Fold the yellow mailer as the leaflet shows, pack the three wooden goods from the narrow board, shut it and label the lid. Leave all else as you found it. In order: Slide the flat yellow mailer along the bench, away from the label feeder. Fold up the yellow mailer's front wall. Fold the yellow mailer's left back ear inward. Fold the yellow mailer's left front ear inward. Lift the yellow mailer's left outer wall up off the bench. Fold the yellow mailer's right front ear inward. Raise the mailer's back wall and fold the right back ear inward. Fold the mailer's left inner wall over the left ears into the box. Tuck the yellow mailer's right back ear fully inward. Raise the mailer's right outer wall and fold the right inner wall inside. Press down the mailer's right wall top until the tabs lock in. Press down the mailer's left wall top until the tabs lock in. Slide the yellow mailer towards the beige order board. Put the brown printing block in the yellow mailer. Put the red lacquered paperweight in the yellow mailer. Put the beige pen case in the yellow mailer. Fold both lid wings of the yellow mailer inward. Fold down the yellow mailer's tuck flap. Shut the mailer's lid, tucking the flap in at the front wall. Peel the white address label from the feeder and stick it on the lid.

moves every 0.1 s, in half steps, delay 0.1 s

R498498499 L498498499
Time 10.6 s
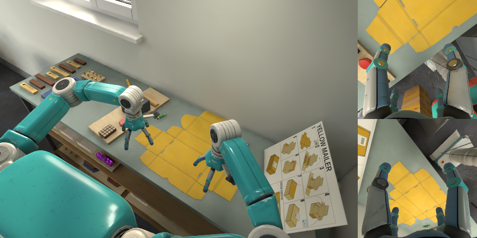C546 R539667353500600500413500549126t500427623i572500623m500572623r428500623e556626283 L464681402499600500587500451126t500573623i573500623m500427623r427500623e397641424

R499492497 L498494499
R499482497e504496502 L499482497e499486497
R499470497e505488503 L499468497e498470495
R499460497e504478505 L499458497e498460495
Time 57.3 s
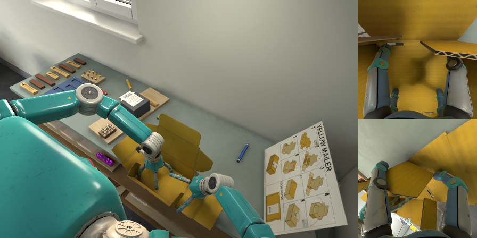C546 R517711359454582535453512413126t500424621i549500623m500597607r402500606e557637276 L483719380500600500484500599126t500573623i572500624m500428623r427500623e423635407

R476492507507522517500 Li492500502
R482490504506510528500
R487490502505502521500i501500500m500502499 Lr502500501
R491494504i502500500m500502498
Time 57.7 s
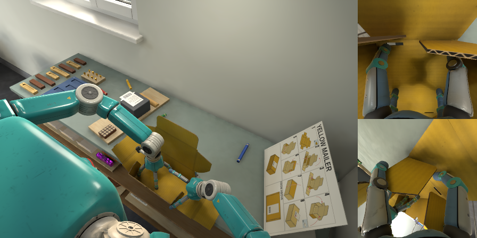C546 R514710360450574544440507420126t500423621i549500623m500598607r402500606e557638273 L483719380500600500484500599126t500573623i572500623m500428623r427500623e423635407

hold
Lt500499500i492500503
Ri501500500m500497503 Lm500502501
Rm500485512
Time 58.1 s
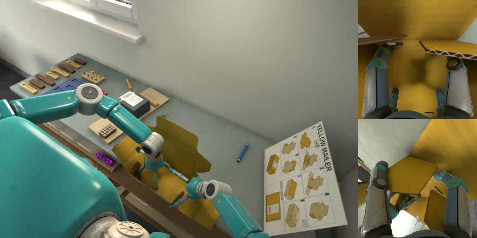C546 R514710361449573545440507421126t500423621i550500623m500598606r402500606e556639272 L483719380500600500484500599126t500573623i572500623m500428623r427500623e423635407

Rm500483513
Rm500485511
Rt500504502i499500500m499493505
Rt500505502m499498501
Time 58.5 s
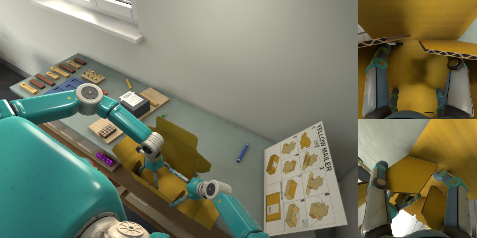C546 R514710360449573544440506420126t500423621i550500623m500590613r402500606e556639272 L483719380500600499484500599126t500573623i572500623m500428623r427500623e423635407

Rt500506503m498501500
Rm498501499
hold
hold
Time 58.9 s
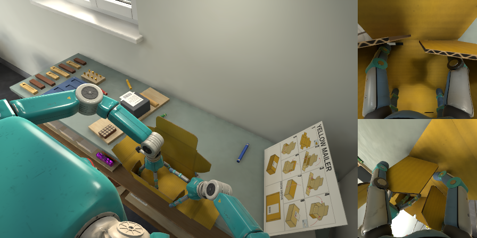C546 R514710361449573545440507421126t500424622i549500623m500592612r402500606e556639272 L483719380500600500484500599126t500573623i572500623m500428623r427500623e423635407

R493492505501498512500 Li493500504
R492490507502498522500 Lr501500500
R492496507506498519500m500495503 Lt500498501
R491504504506498510500m500494504 Li492500503m500501501
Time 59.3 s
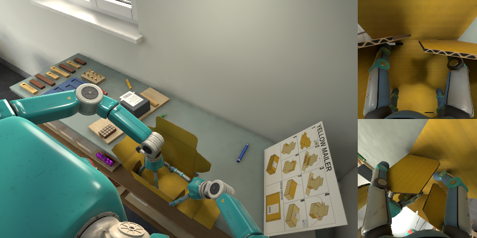C546 R514709361443568546439502421126t500425622i549500623m500592611r402500606e556641272 L483719381500600499484500599126t500573623i573500624m500428623r427500623e423635407

R492510502m500495504
R492516502501498503500m500497503 Lt500499501i492500502
R493516501i502500500 Lr501500501
Ri507500500m500496503
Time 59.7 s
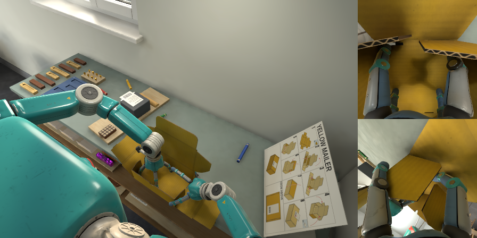C546 R514710362440565548440503420126t500425622i544500623m500592612r402500606e555645271 L483719381500600500484500599126t500573623i572500624m500427624r427500623e423635407

Li493500502m500501500
L498516504
hold
L498510504t500495500i492500501m500505500r505500500
L499484502t500488500i487500500m500512500r512500500
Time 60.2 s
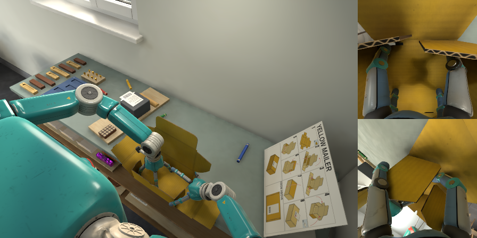C546 R514710362441565547440503420126t500425622i544500623m500591612r402500606e555645271 L483719381500600500484500599126t500573624i573500623m500427623r427500623e423635407

L500448500m500513500e498462512
R493508501499500502500 L502404496500498500500t500490500i490500500m500511500r511500500e501434514
L500380496t500494499i490500499m500511499r511500499
L483380507t500495500i489500500m500512500r511500500
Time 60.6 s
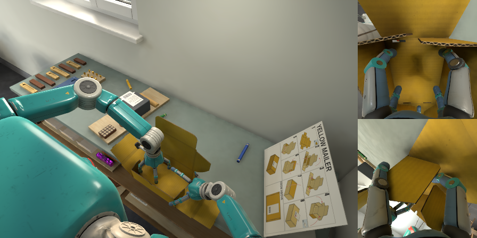C546 R514710362440565547440503420126t500426622i543500622m500591612r402500606e555645271 L483709380500600500483500598107t500560624i559500623m500440623r439500624e423627409

R495506497 L461392522500498500500t500495500i489500500m500512500r511500500
L434418544t500494500i489500500m500512500r512500500e435442554
L412446560498500499500t500492500i495500500m500505500r505500500e413452562
L399466566496500495500t500492500i495500500m500505500r505500500
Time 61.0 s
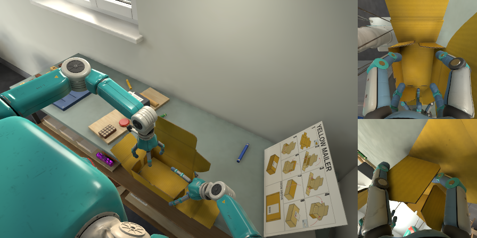C546 R514710362440565547440503420126t500426622i543500622m500591612r402500606e555645271 L475687385500600500482500598087t500554624i547500623m500453623r452500623e414612418

L394480571490500488500t500491500i497500500r503500500
L393496572484500478500t500497500i490500499m500510499r510500499
L392510572479502471500t500482496i469500491m500530491r531500491e316518543
L394522571478500465500t500497500i496500500m500503500r504500500e308528520
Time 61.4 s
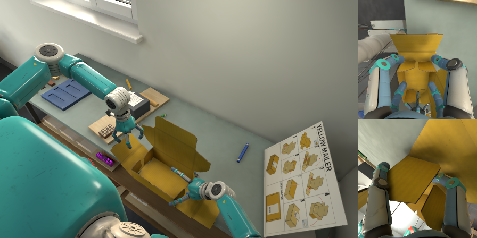C546 R514710362440565547440503420126t500426622i543500622m500591612r402500606e555645271 L453682401510599493482508598072t500544624i541500623m500459623r458500623e384609433

L401532567474500464500i508500501m500492501r492500501e316538497
L421562555473500461500
Ri510500501 L446590537473500461500t500503500
Ri514500500m500495503 L490576506480500469500
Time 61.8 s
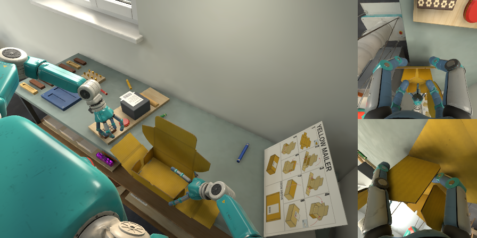C546 R513710362440565547440503420126t500426622i543500622m500591612r402500606e554645271 L434690414536590475488532594065t500540623i538500623m500462623r462500623e346618434

Ri517500500m500492506 L530546482490500481500r499500500
Ri519500499m500491506 L549528467493500487500
Rm500492505 L553520465494500490500e539532507
Rm500494504 L550498465495500493500e541516508
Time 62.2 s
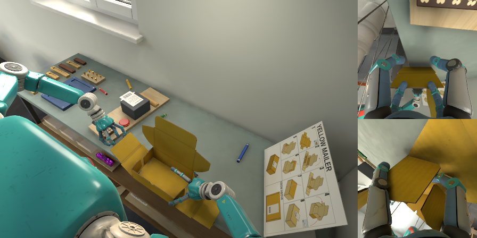C546 R513710362440565547440502420126t500426622i543500623m500589614r402500606e555645271 L437703412551579465494544590069t500542623i541500623m500459623r459500623e344631432

L550476465495500493500e536502508
L550468465
L551472464497500496500
L554476463
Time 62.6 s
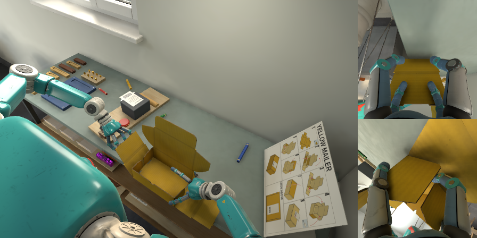C546 R513710362440565547440502420126t500426622i543500623m500588615r402500606e555645271 L448700404555575462496547588069t500542623i541500623m500459623r459500623e353632434

L554482463499500497500
L554492463497500496500
L555504461497500496500e557514499
L555512461e564514495
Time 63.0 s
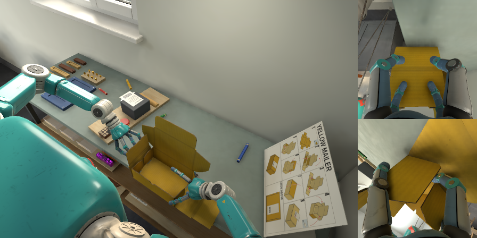C546 R513710362440565547440502420126t500426622i543500623m500587615r402500606e555645271 L460697396557573461498549587069t500542623i541500623m500459623r459500623e364634435

L551518464503500504500
L539518473509500514500m500499501r499500501
L523518483516500522500r498500501
L515516490518500526500
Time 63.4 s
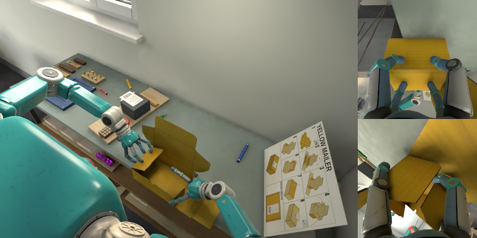C546 R513710362440565547440502420126t500426622i543500623m500587615r402500606e555645271 L469700389555574462497548588069t500542623i541500623m500459622r460500623e378635433

L511514492516500525500
L506508497510500515500
L501504498504500505500
hold
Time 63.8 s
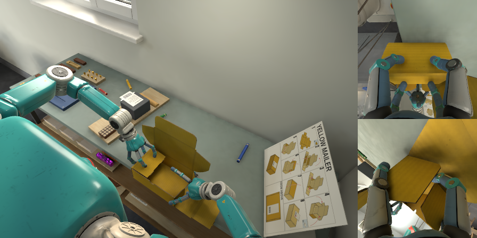C546 R513710362440565547440502420126t500426623i543500623m500587615r402500606e555645271 L472703388541586471490536593070t500542623i543500623m500458623r458500623e388632431

hold
hold
Rt500493497i509500501m500499501
Rt500499499i513500500 Li499500500
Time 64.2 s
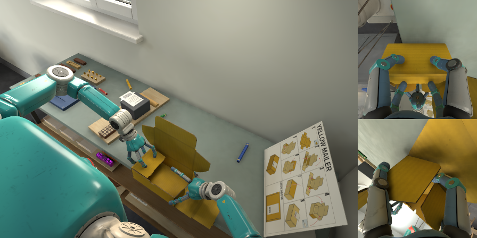C546 R513710362440565547440502420126t500426623i543500623m500587615r402500606e555645271 L472704388541587472490535593071t500542623i542500623m500458623r458500624e388632431

Ri516500499 Li499500501r501500500
Ri519500499m500497502 Li498500501
Rt500500501m500495503
Rm500495502 Lm500501500
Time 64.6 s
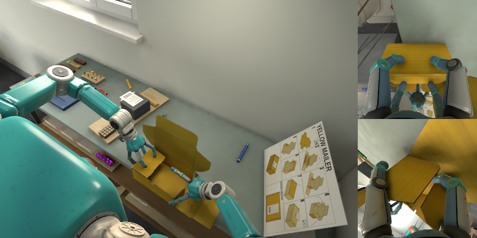C546 R513710362440565547440502420126t500424621i543500623m500589614r402500606e555645271 L472704388541587472490535593071t500542623i542500623m500458623r458500624e388632431

Rt500501500
L501500498t500499501i498500500
hold
hold
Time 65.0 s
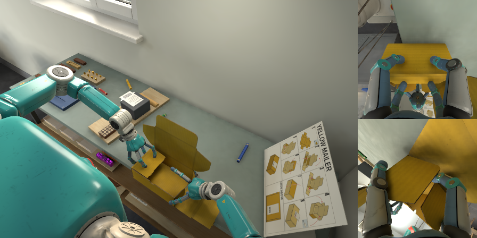C546 R513710362440565547440502420126t500423621i543500622m500586615r402500606e555645271 L472704388541587472490535593071t500542623i542500624m500458623r458500624e389632431

hold
L501506498507500513500i499500500m500509500r509500500
L501514498518500526500m500512500r512500500
L499516502526500528500m500512500r512500500
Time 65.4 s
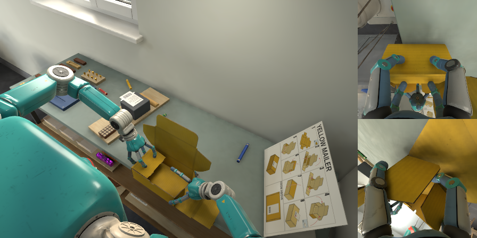C546 R513710362440565547440502420126t500423621i544500622m500586615r402500606e555645271 L472704388538589474488533594069t500541624i542500624m500458623r459500624e391631431

L497518505531498523500t500500499m500513499r513500499
Ri510500501m500500501 L498520508534498521500t500495499i493500499m500506498r506500498
Ri513500500m500497503 L502522508536496517500t500492498i490500498m500508497r507500497
Ri515500500m500494505 L505524507538496513500r504500498
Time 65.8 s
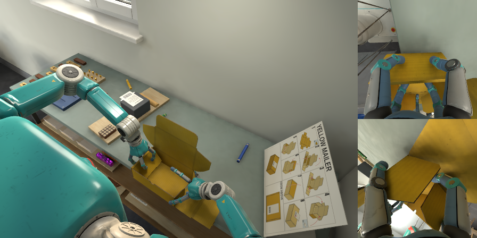C546 R513710362440565547440503420126t500423621i543500622m500586615r402500606e555645271 L472708389521598494484509598059t500540623i540500624m500468623r471500623e403627425

Rt500499500i519500499 L506524506537494511500
L504522505530496503500t500498500i497500499m500505499e542502468
Rm500495504 L502520505522500493500t500498500i497500499m500505499r503500499e524502481
L500518504514500491500t500497500i496500499m500506499r504500499e509508491
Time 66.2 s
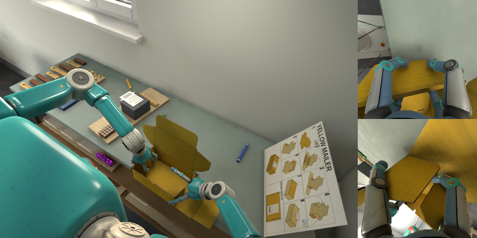C546 R513710362440565547440502420126t500422620i543500623m500586616r402500606e555645271 L473714391515597521481482596048t500533622i532500622m500472621r475500621e414626418

L501514503508500493500t500497499i495500499m500506498r505500498
L501508503t500492498i490500498m500511497r510500497
L499504502503500499500t500492498i489500498m500512497r510500497
Lt500492498i488500497m500513496r510500497
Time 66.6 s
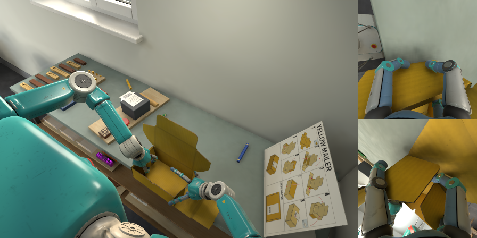C546 R513710362440565547441502420126t500422620i543500623m500588615r402500606e555645271 L473716391520594528480476595042t500530621i529500621m500474621r479500620e416627416

Lt500493498i487500496m500514495r511500496
Lt500492498i486500496m500514495r512500495
Lt500491497i485500495m500515494r512500494
Lt500491497i485500494m500515494r513500494
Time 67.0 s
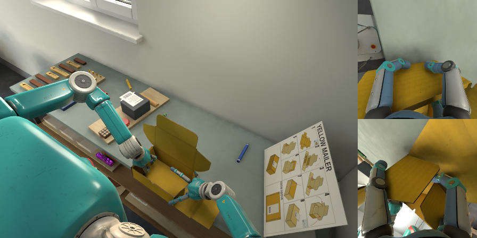C546 R513710362439565547441502420126t500422620i543500623m500588615r402500606e555645271 L473716391520594528480476595036t500527621i527500621m500477620r481500620e416627416

Lt500490497i484500494m500514494r513500494
L499500502t500490496i483500493m500513494r513500494
L499500502t500490496i482500493m500512494r513500494
L496500503t500490496m500512494r513500493
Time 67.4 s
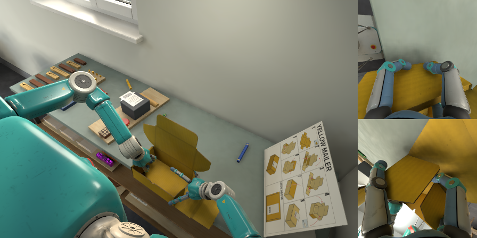C546 R513710362439565547441502420126t500422620i543500623m500588615r402500606e555645271 L473717392519594529480475595028t500524621i525500620m500483619r484500619e416628416

L495500504t500490495i482500492m500513493r514500492
Lt500490495i482500491m500513492r515500491
Lm500514493r516501491
Li484501492m500511494
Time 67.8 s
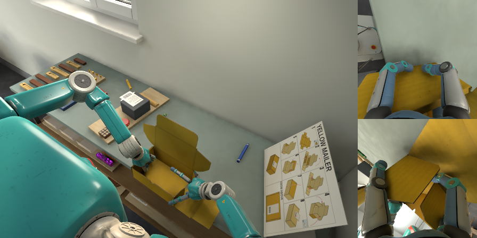C546 R513710362439565547441502420126t500421620i543500623m500588615r402500606e555645271 L472717392519594528480476595019t500519619i519500619m500487617r487500618e415628417

L501498498t500487495i478501489m500514494r518501490
L501502498t500487495i478501488m500513494r517501490
L501508498i476501487m500514493r518501489
L501512498t500486493i475501484m500515491r520501487
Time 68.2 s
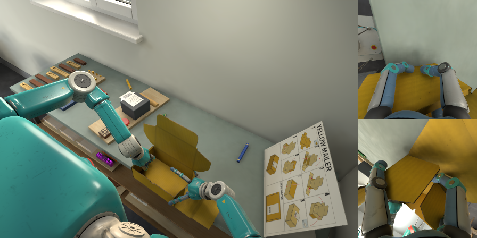C546 R513710362440565547441502420126t500421620i543500623m500588615r402500606e555645271 L472717392519594528480476595012t500517619i518500619m500491617r491500617e415628417

Lt500485491m500519486r521500485
Lm500520486r521500484
Lt500484490i473500482m500521484r522500483
Lt500483490r523500482
Lt500486492i475500485m500518487r520500486
Lt500502500i493500497m500500499r501500499
Lt500523504i519500504m500472506r473500506
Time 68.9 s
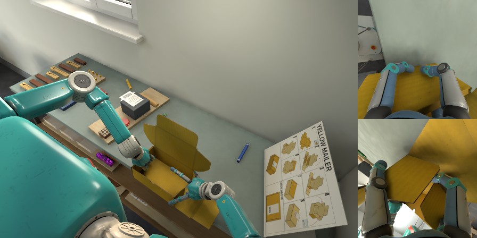C546 R513710362440565547441502420126t500421620i544500623m500588616r402500606e555645271 L472717392519594528480476595011t500516619i518500619m500491617r491500617e415628417

Lt500532504i531500504m500460506r460500506
Lt500530503i535500503m500458505r458500504
Lt500515500i521500500m500475501r476500500
Li515500500m500477501r491500499
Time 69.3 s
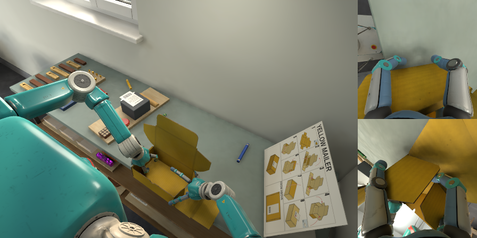C546 R513710362440565547441502420126t500421620i544500623m500588616r402500606e555645271 L472717393520594528480476595067t500547623i539500623m500466621r455500624e415628417

L499510497i513500500m500477501r499500500
Li514500500m500475500
Li514500500m500473500
Li514500500m500472500
Li513500501m500472500
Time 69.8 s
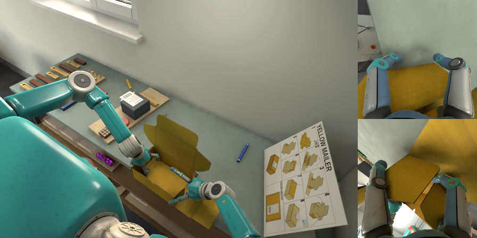C546 R513710362440565547441502420126t500421620i544500623m500588615r402500606e555645271 L473717393520594528479476595075t500549623i546500622m500460621r451500623e415628417

L496512495i512500501m500471499
L496510495i511500501m500471499
L495498493494500506500m500471498
L493472487484500514500m500472497
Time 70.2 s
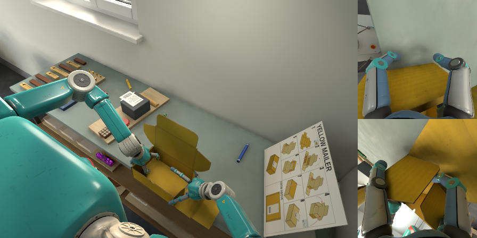C546 R513710362440565547441502420126t500421620i544500623m500588615r402500606e555645271 L473716393520594528479476595081t500549623i551500623m500455622r451500623e415627417

L496446486475502516500i497500500
L499426488470502514500i492500500m500508501
L503424486469502511500i491500500m500519503
L510428481472502506500m500520503
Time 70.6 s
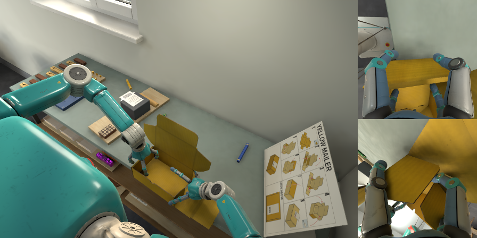C546 R513710362440565547441502420126t500421620i544500623m500588616r402500606e555645271 L471706390510599511482491598105t500549623i555500623m500430621r451500623e412622420

L519446476478500502500m500513501
L525480479488500501500
L523502483
L512504490
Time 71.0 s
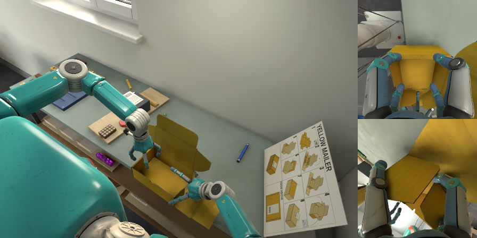C546 R513710362440565547441502420126t500421620i544500623m500588616r402500606e555645271 L475696386507600495482506598086t500549623i549500623m500450623r451500623e411619421

hold
hold
L505502496
L508506493500502500500
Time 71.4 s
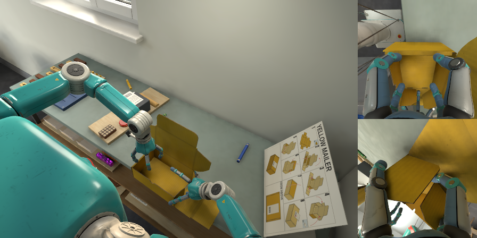C546 R513710362440565547441502420126t500421620i544500623m500588616r402500606e555645271 L477697384507600495482506598085t500549623i549500623m500451623r451500623e412620420

L505510496e511502492
L501514498
L500514500
L497516501t500498501i495500500m500506500r505500500
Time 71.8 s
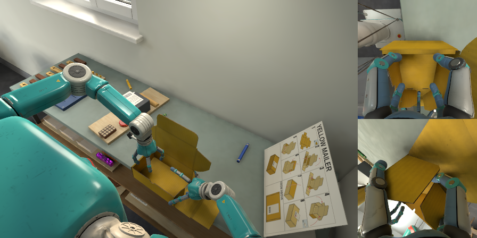C546 R513710362440565547440502420126t500421620i544500623m500588616r402500606e555645271 L478699383507600495483506598085t500549623i549500623m500451623r451500623e414620419

L497520501t500493500i489500499m500512499r511500499
L497524501t500491501i487500499m500513499r513500499
L498524499t500501501i504500500m500496500r496500500
Lt500503502
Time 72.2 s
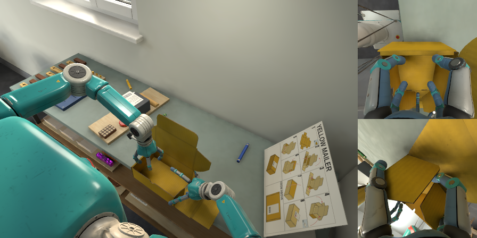C546 R513710362440565547441502420126t500421620i544500623m500588616r402500606e555645271 L478700384507600498483503599069t500544622i539500623m500461622r461500622e415620418

Lt500507501
Lt500506500i510500500
Li510500500
Lt500505500i511500500
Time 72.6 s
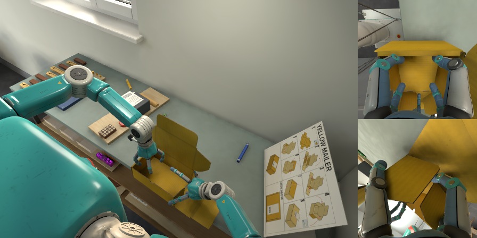C546 R513710362439565547440502420126t500421620i543500623m500588616r402500606e555645271 L478702383507600495484506598082t500547623i543500623m500452623r452500623e415623418

L497500501i511500500
L505498496i512500499
L512494490t500504500i512500499
L512480490t500500499
L506468497t500498500i499500500
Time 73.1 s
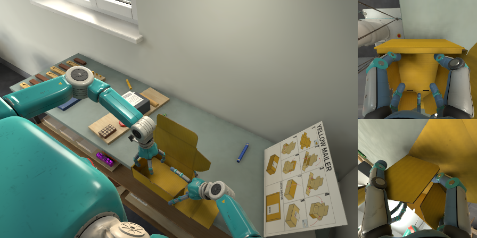C546 R513710362440565547440502420126t500421620i543500623m500588616r402500606e555645271 L479702382507600495483506598086t500551624i553500623m500452623r451500623e416623417

L496470503t500497500i495500500
L487478507i494500500
L484490509i496500500
L485502510
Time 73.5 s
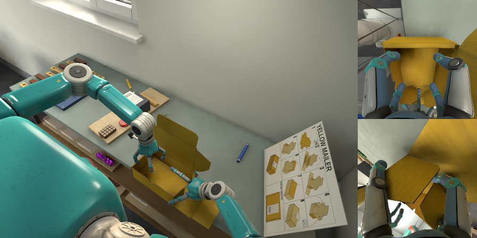C546 R513710362439565547440502420126t500421620i543500623m500588616r402500606e555645271 L479696382507600495483506598084t500549623i551500623m500452623r451500623e415620418

L490504506
L496500503i499500500
hold
hold
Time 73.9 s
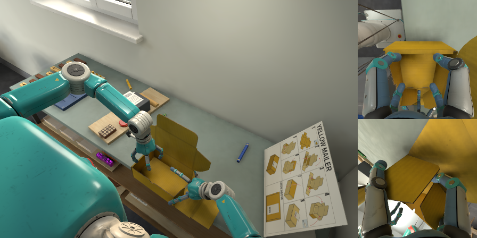C546 R513710362440565547440502420126t500421620i543500623m500588616r402500606e555645271 L477697384507600495483506598084t500549623i549500623m500452623r451500623e413620420

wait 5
L496500503
L494502508
L494508506
L499514502
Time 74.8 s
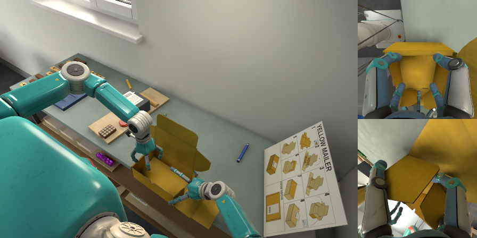C546 R513710362440565547440502420126t500421620i543500623m500588616r402500606e555645271 L476697385507600495483506598084t500549623i549500623m500452623r451500623e412620420

L500516500
L498520499i499500501
L498524499i498500502
L498528499
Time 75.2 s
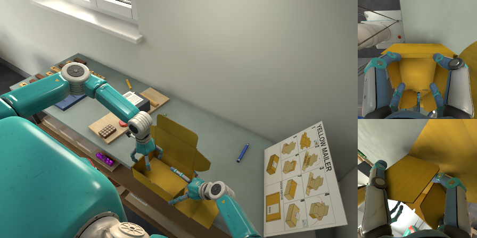C546 R513710362440565547440502420126t500421620i544500623m500587616r402500606e555645271 L476698385507600495483506598084t500549623i550500622m500452623r451500623e412621420

hold
hold
Lt500499500i497500503
hold
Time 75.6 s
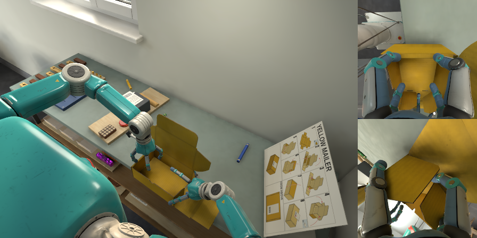C546 R513710362440565547440502420126t500421620i544500623m500587616r402500606e555645271 L476699385505600496483505598084t500549623i550500621m500452623r451500623e413621419

Li497500504
hold
Li497500504
L499530502
L499534502t500498501i496500504
